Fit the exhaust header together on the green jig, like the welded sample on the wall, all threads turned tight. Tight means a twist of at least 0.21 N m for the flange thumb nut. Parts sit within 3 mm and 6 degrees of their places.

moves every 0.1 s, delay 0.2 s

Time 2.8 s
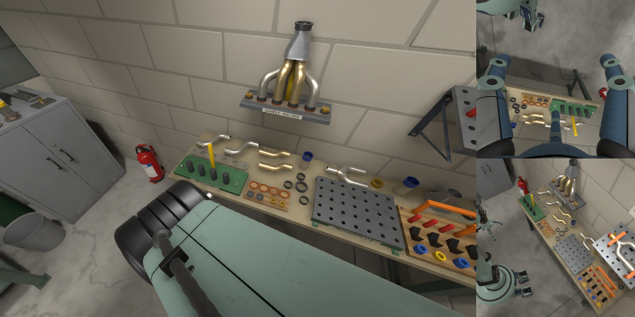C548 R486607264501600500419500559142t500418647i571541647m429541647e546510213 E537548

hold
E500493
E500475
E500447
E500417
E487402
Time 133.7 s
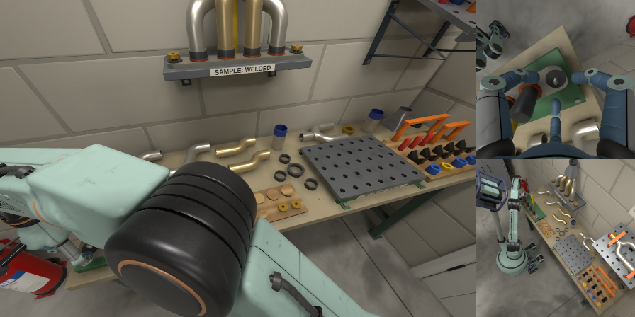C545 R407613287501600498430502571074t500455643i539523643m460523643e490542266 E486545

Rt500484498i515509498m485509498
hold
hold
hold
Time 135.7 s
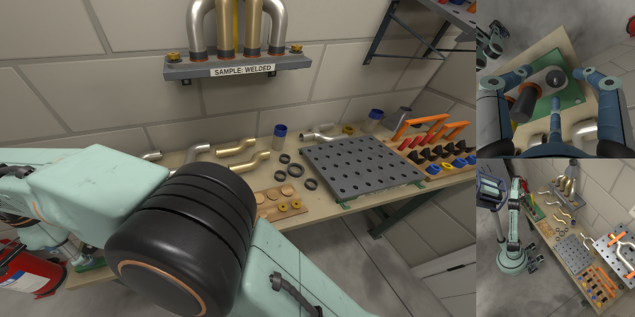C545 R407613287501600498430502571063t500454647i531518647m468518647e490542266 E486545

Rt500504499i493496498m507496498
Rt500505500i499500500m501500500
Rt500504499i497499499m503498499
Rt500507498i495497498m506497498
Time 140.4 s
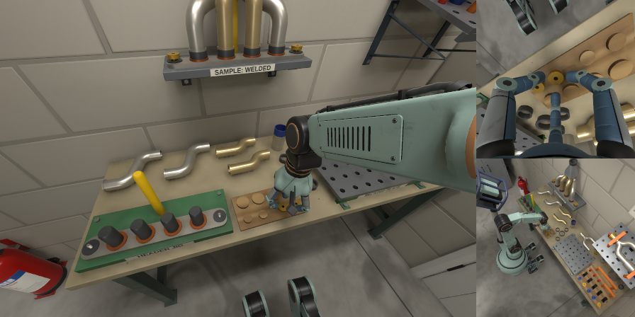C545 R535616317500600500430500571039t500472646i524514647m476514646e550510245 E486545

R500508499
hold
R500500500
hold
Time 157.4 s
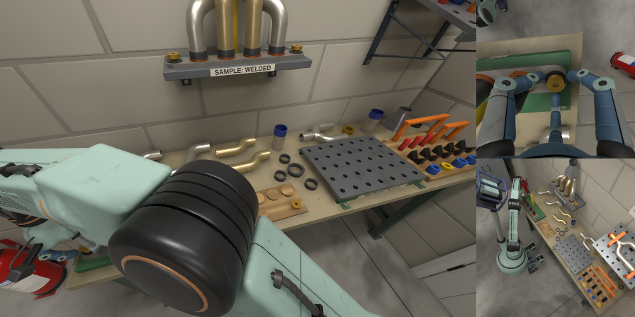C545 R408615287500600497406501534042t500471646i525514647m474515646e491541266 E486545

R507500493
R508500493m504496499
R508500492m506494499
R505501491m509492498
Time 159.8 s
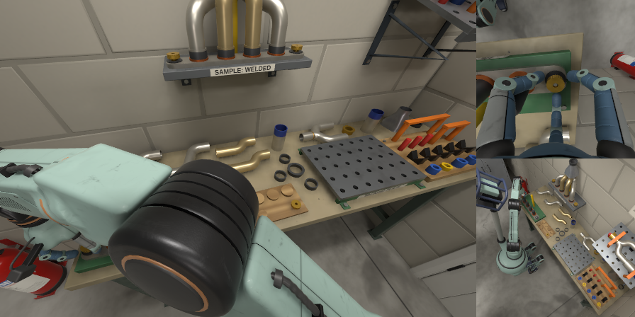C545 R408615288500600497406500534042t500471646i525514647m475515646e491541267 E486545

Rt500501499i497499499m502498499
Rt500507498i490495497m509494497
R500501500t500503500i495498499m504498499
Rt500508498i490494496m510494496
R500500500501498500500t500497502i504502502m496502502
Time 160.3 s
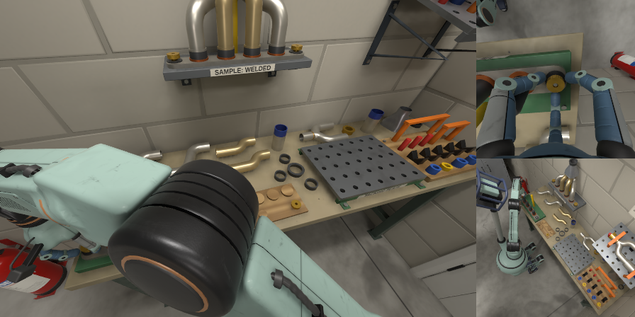C545 R407615288500600497406501534030t500476645i519511645m480511645e491541266 E486545

R500500500502493500500i505503502
R500500500502492500500t500495502i506503503m494504503
R500500500i503501501m497502501
R500500500501499500500m499501500
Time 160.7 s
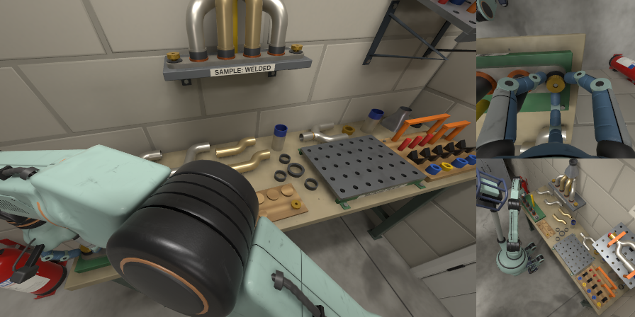C545 R407615288500600499404500527037t500473647i523513647m477513646e491541266 E486545

hold
hold
Rt500506500i495497500m504498500
hold
Rt500506500i495497500m504498500
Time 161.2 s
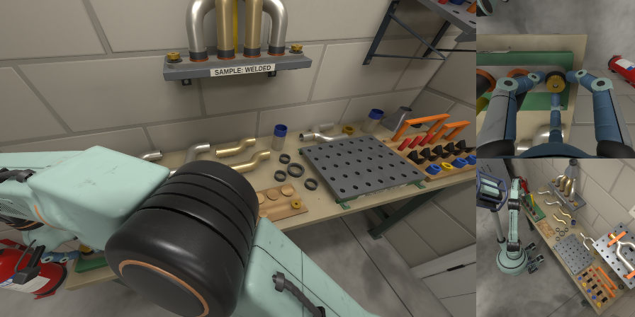C545 R407615288500600500404500526039t500473647i524513647m476514647e491541266 E486545

R500500500500503500500t500506500i495497500m504497500
R500500500500511500500t500501499i499499499m504497500
R500500500500519500500m504498500
R499500500500524500500t500509497i490495496m507496497
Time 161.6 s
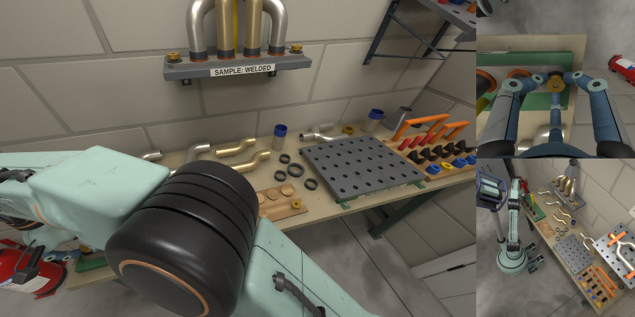C545 R408615288500600500405500530027t500479648i519511648m481511647e491541266 E486545

R500500500500526500500t500520491i477488487m519488488
R500500500499526500500t500526487i470484481m526484481
R500500500499525500500
R500500500500525500500i472485482m525484482
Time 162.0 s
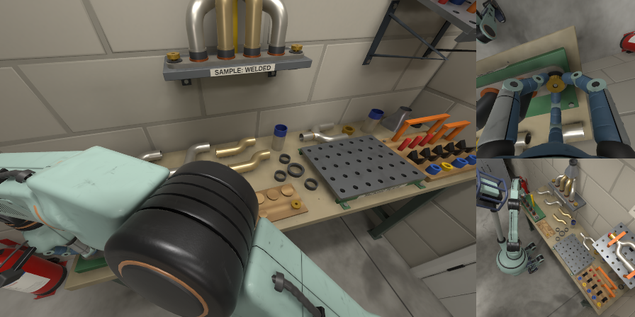C545 R408615288500600500422500562023t500481647i517509646m483510646e491541266 E486545

R500499500500525500500
R500499500500526500500m524483483
R500500500500524500500
R499500500500515500500
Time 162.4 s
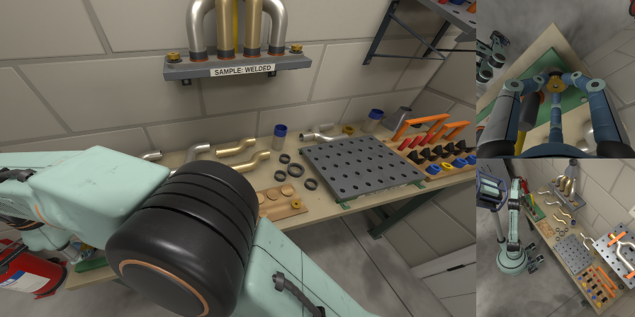C545 R408615288500600500451500587023t500481647i517509646m484510646e491541266 E486545

hold
hold
Rt500519491i478487487m521486487
Rt500507497i492495496m508495496
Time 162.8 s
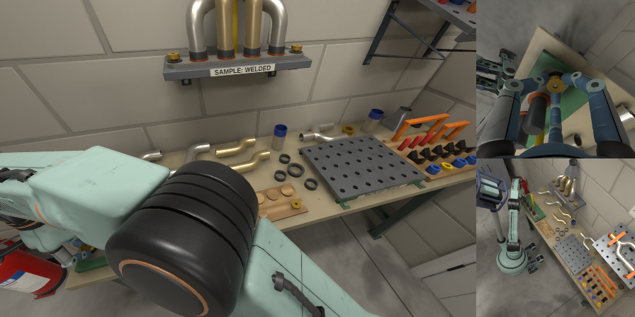C545 R407615288500600500468500595023t500480647i517509646m483510646e491541266 E486545

Rt500499500i501500500m499500500
R500500500500496500500t500497500i503502500m498502500
R500500500500481500500t500495500i504502500m496502500
R500500500500466500500t500493499i506504500m494504500
R500500500500459500500i505503500
R500500500501458500500t500498500i503502500m497501500
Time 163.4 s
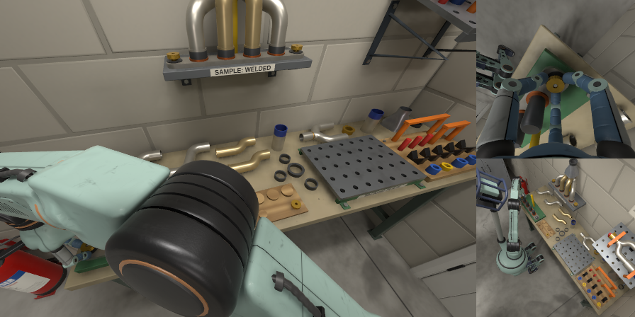C545 R407615288500600500449500586031t500476647i520511646m480512646e491541266 E486545

R500500500501458500500
R500500500500461500500
R500500500500475500500
hold
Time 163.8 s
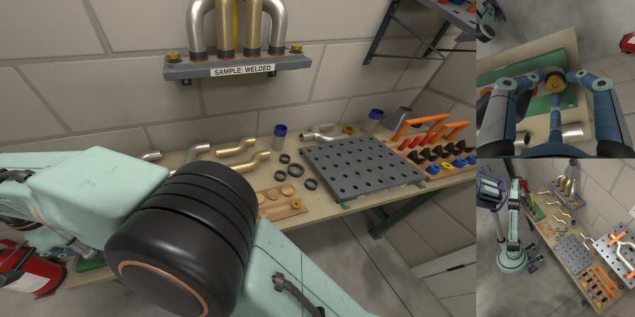C545 R407615288500600500408500540040t500472647i524514646m476514646e491541266 E486545

R500500500500499500500
hold
Rt500506500i496498500m504498500
hold
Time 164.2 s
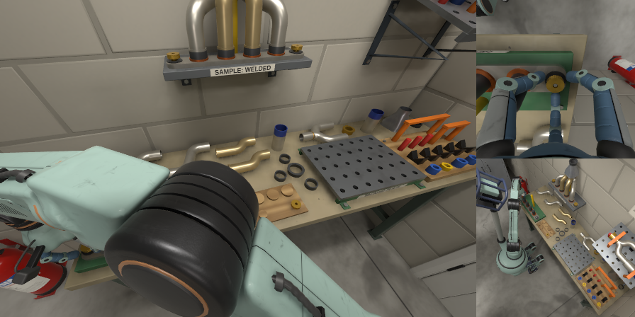C545 R407615288500600500403500526040t500472647i524514646m476514646e491541266 E486545

Rt500506500i496498500m504498500
Rt500506500i496498500m504498500
Rt500501499i496498500m504498500
Rt500500499i496498500m504498500
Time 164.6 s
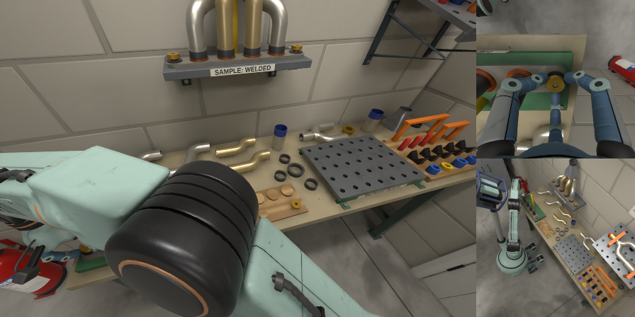C545 R407615288500600500403500526029t500479647i520512646m480511646e491541266 E486545

Ri500499500m504498500
Rt500514495i487492493m513493493
Rt500525488i473485482m526485482
Rt500526486i471484479m528484479
R500499500500501500500t500523488i474485483m525485483
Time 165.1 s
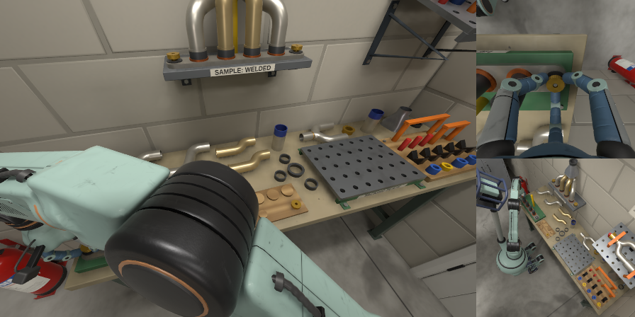C545 R407615288500600500403500526024t500480646i518510646m483510646e491541266 E486545

R500499500500509500500t500524487i472484481m526484481
R500499500500517500500
R500499500500521500500
R500499500500522500500
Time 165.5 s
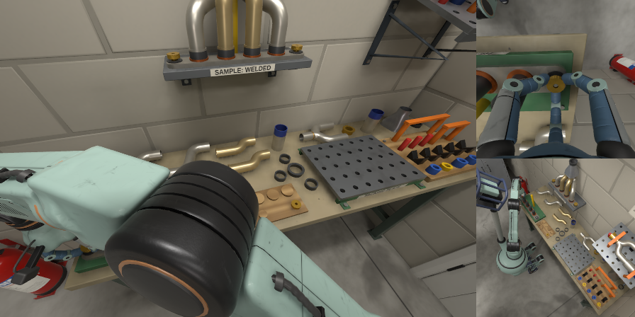C545 R408615288500600500406500535023t500481646i517510646m484510646e491541266 E486545

R500499500500521500500
R500499500500521500500
R500499500500522500500
R499499500500521500500
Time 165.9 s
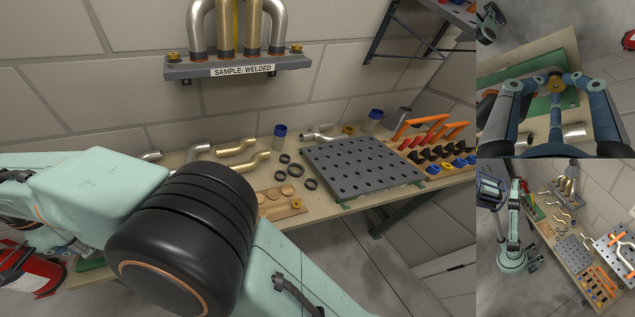C545 R408615288500600500422500563023t500481646i517510646m484510646e491541266 E486545

R499499500500521500500
R500499500500521500500t500525486i471484480m527483480
R500499500500521501500t500528483i468482476m530481476
R500499500500520501500t500531481i465480472m533479472
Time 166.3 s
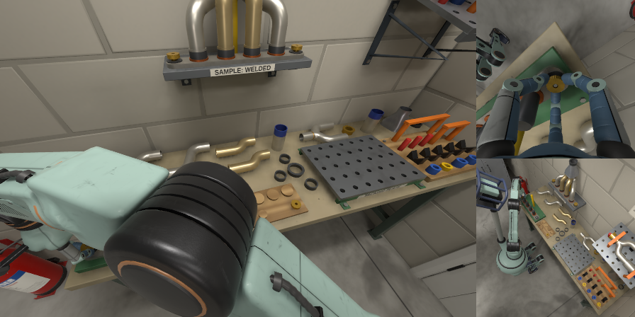C545 R407615288501600500447500585023t500481646i517510646m484509646e491541266 E486545

R500499500500512500500
hold
hold
R500499500500500500500
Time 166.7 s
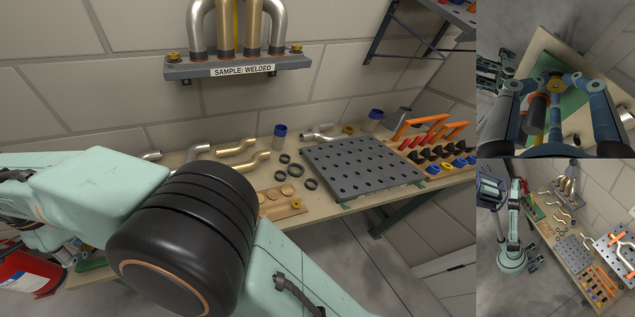C545 R408616288500600500468500595022t500481646i516510645m483509646e491541266 E486545

hold
Rt500516492i481489489m519489489
Rt500499500i499500500m501500500
R500499500500499500500t500498500i502501500m498501500
Rt500496500i503502500m497502500
R500500500500490500500t500494500i505503500m495503500
R500500500500473500500i505503500m495503500
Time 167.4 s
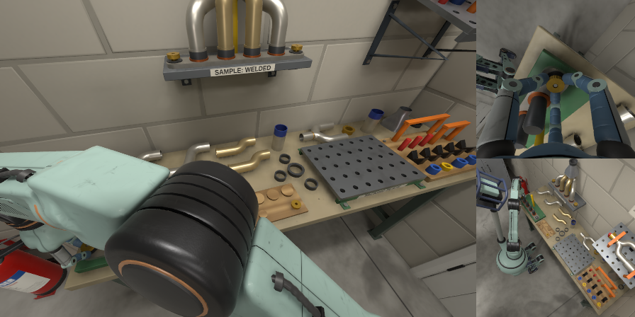C545 R408615288500600500467500594027t500478647i518511646m481510646e491541266 E486545

R500500500500461500500i504502500
R500500500500458500500
R500500500500458500500
R500501500500458500500
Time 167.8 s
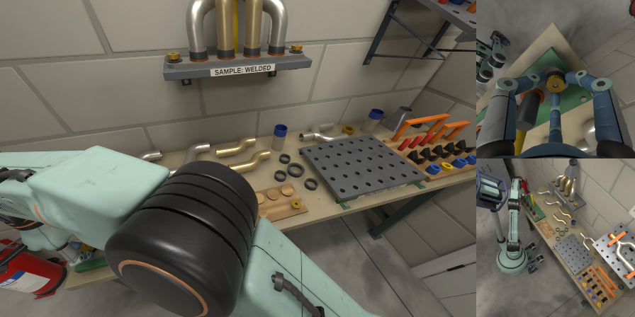C545 R407615288500600500431500572038t500473647i523514646m476513646e491541266 E486545

R500501500500468500500
R500500500500484500500
hold
hold
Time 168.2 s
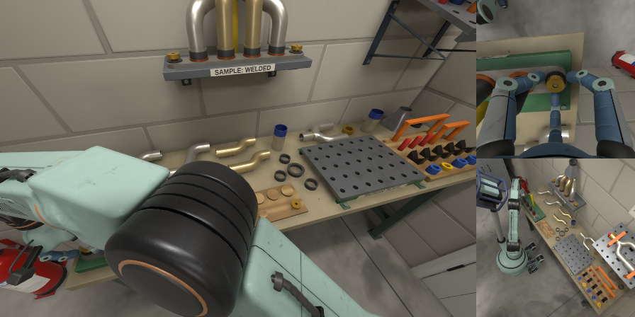C545 R407615288500600500404500527039t500473647i524514646m476513646e491541266 E486545

hold
Rt500505500i497498500m504498500
hold
Rt500505500m504498500
Rt500505500i497498500m504498500
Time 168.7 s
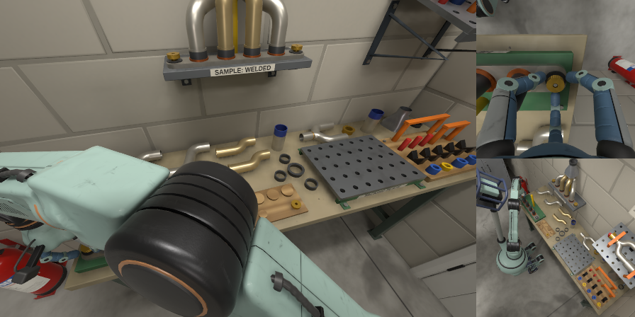C545 R407615288500600500404500526034t500476647i522513646m478512646e491541266 E486545

Rt500505500i497498500m504498500
Rt500500499i497498501m504498501
Rt500499499i497498500m500501500
Rt500503499i500499500m502499499
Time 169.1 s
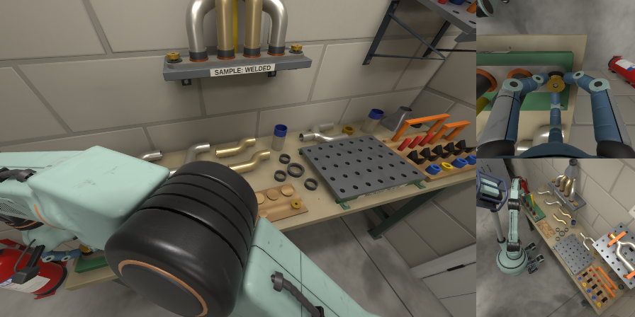C545 R407615288500600500404500526027t500478647i519511647m482510647e491541266 E486545

Rt500515494i486492492m516491491
Rt500524489i475486484m527484483
R500500500500505500500t500524488i474485483m527484482
R500500500500513500500
R499500500500519500500
R499500500500521500500
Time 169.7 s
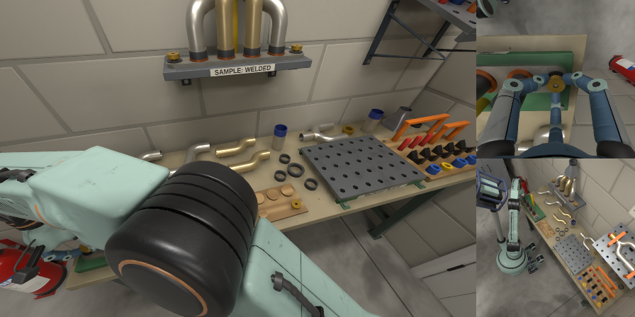C545 R408615288500600500405500532023t500481646i517510646m484510646e491541266 E486545

R499500500500522500500t500524487i473485482m527483481
R499500500500522500500t500526485i470483479m530481477
R499500500500522500500t500529482i467482475m533479473
R500499500500521500500t500530481i466481473m534478471
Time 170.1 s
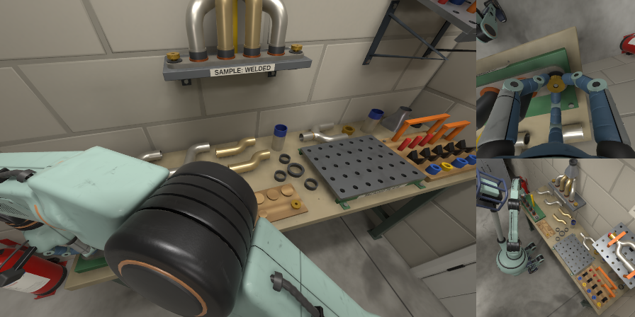C545 R408615288501600500420501560023t500481646i517510645m484510646e490541266 E486545

R500499500500521501500
R499499500500522501500t500528483i469482476m532480474
R499499501500522500500t500522488i475486483m526483482
R499499501500521500500t500523488i474485483m527482481
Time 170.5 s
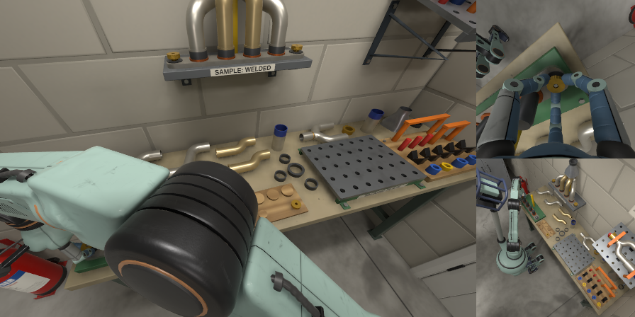C545 R408615288500600500443500582022t500481646i517510645m484510646e491541266 E486545

R499499500500516500500t500526485i470484479m530480477
R499500500500508500500t500529482i467483475m532479473
Rt500530481i466482473m534478471
hold
